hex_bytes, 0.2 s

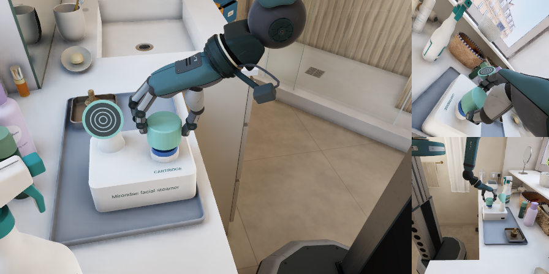R -53 357 429, -21 98 4, -97 -21 -7, 51, tips 15 13 125, 24 79 125, 7 80 125. Base. Camera 1344, 3 66 75, 100 -4 0

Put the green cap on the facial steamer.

8148068908008008009E9800800800800800800800800800800800800
